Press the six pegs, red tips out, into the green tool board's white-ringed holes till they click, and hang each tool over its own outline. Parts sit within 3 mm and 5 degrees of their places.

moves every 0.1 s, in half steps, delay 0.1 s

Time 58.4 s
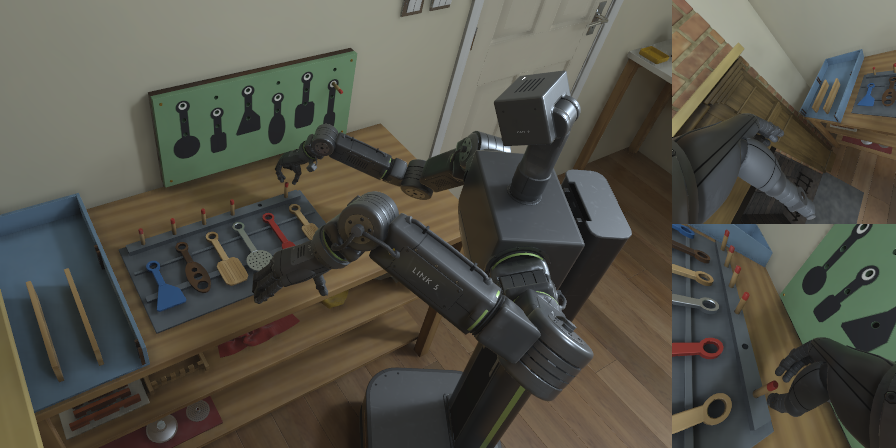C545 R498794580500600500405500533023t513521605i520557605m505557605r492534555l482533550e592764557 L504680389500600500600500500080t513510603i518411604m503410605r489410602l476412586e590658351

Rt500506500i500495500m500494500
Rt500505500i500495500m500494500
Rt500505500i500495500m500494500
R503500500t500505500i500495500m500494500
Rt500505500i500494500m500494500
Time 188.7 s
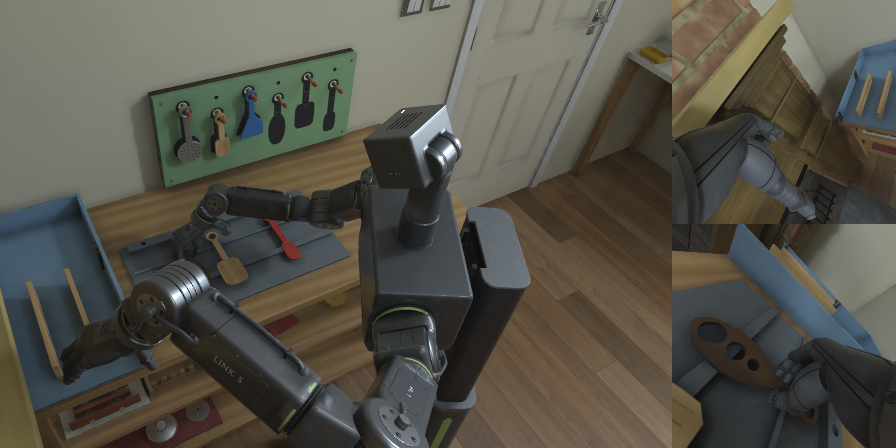C545 R434809511500600500414500449014t513525604i520551605m505552605r492534554l482533549e526763520 L446680353500600500600500501080t513510603i518411604m503410605r489410602l476412586e531658316

R518434524509510506500t501512497i499493498m499494498l501500498
R536434550519518513500r500500498
R560442580531528522500r500500498l500500498
R580448608541534532500e622500540
R592450624545536539500r500500498l500500498e639500528
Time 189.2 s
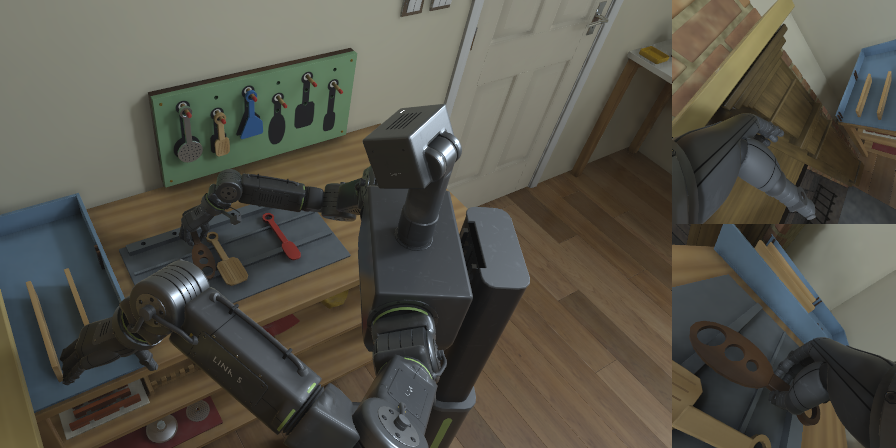C545 R440798520492599513409498459014t512525604i520551605m505551605r492534551l482533546e535762526 L445680353500600500600500501080t513510603i518411604m503410605r489410602l476412586e531658316

R598450632549532541500e644498515
R598452636550526543500r500500498l500501498e642494501
R598454639552518541500e635490492
R598454639554512540500
R601456640557506535500r499501499l500501499
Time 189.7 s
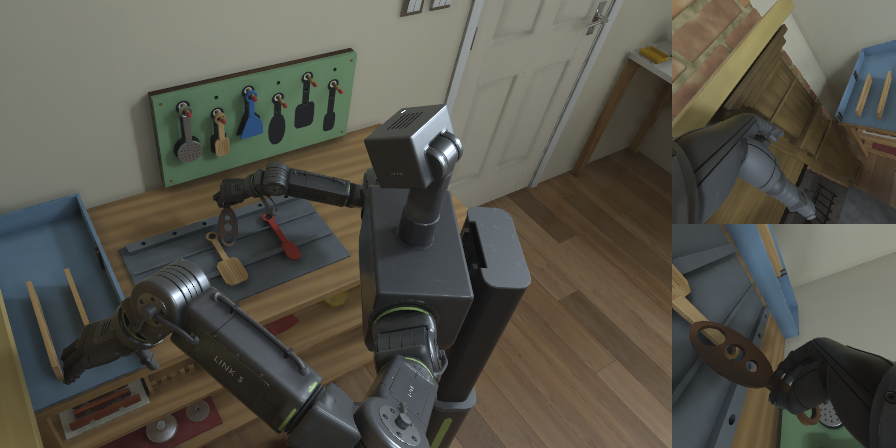C545 R458787549470583547405481474014t512525604i520551605m505551605r492534548l482534543e564761529 L446680353500600500600500501080t513510603i518411604m503410605r489410602l476412586e531658316

R602456641561502533500
R600458642563498529500
R600458642565494525500
R599458643567492518500r500501499
R599458643571490510500
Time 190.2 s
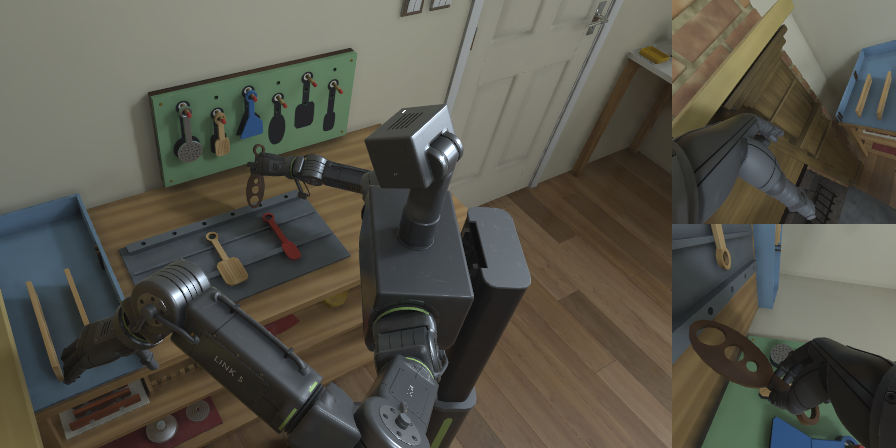C545 R477777578455548575411474463014t512525604i520551605m505551605r491535548l482535543e585753529 L446680353500600500600500501080t513510603i518411604m503410605r489410602l476412586e531658316

R596460640572490505500
R592460634573492499500
R576466615564496496500
R548476591549498497500
R526486563530500498500
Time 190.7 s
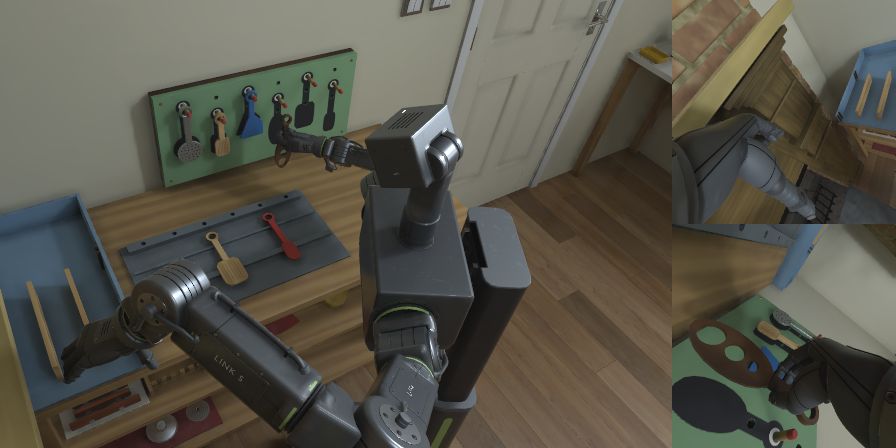C545 R495768606448508585414494449014t512525604i520551605m505551605r491535547l482535543e591742534 L446680353500600500600500501080t513510603i518411604m503410605r489410602l476412586e531658316

R510492537
R504494519
hold
hold
R503498500
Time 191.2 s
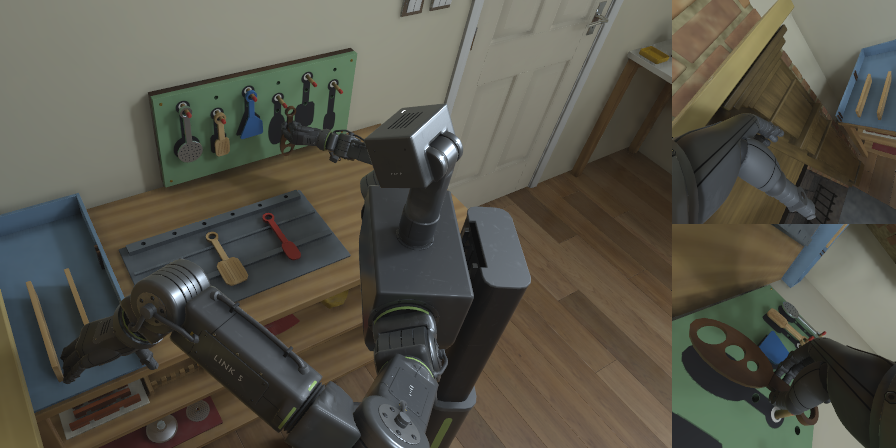C545 R497767613448500586414499448014t512525604i520551605m505551605r491535547l482535543e588741537 L446680353500600500600500501080t513510603i518411604m503410605r489410602l476412586e531658316

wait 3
R494494502496506495500
R484490509493510493500
R475490523493510493500
R470492537
R471496545
